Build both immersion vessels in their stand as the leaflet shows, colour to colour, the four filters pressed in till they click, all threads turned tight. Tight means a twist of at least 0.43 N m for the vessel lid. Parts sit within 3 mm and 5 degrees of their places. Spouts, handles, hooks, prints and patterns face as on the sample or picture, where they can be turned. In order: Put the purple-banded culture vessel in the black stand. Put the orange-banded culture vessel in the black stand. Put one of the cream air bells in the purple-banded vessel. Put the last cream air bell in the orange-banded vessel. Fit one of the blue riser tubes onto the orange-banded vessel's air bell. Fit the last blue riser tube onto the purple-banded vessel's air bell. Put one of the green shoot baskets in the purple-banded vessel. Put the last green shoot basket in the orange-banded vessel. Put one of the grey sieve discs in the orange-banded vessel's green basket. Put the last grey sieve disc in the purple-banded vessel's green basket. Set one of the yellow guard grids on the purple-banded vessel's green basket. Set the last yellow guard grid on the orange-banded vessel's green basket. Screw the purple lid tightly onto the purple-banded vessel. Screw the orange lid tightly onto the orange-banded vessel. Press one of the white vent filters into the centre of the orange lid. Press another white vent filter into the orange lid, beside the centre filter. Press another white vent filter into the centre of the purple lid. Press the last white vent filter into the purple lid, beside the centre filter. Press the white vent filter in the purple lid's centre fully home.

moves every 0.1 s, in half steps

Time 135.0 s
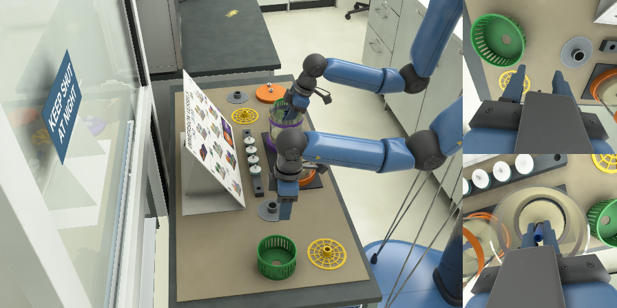C540 R534734563464593499499500600014e633694563 L522727458494600503500497600049e604678456

R500530500
R501532502
R501530502
R501522502
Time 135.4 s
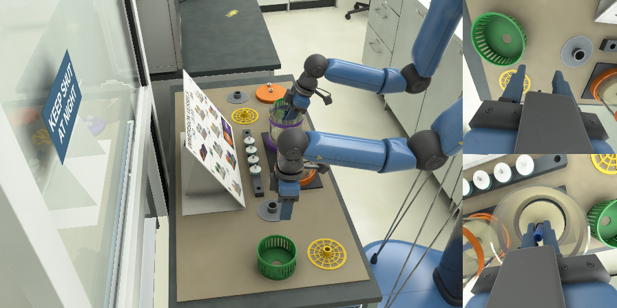C540 R534734563462593499499500600014e633694563 L522727458494600503500497600049e604678456

R503514500
R503510500
R503508500
R503506500
hold
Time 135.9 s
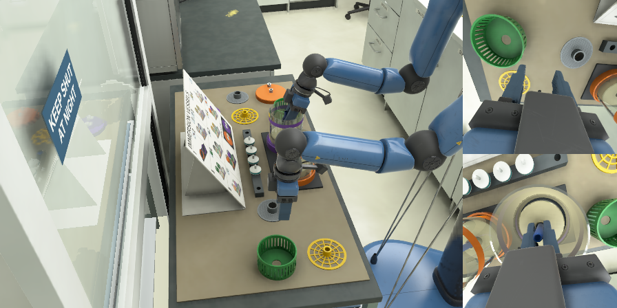C540 R534734563464593499499500600014e633694563 L522728458495600503500497600049e604678456

hold
R501506502500500497510
hold
hold
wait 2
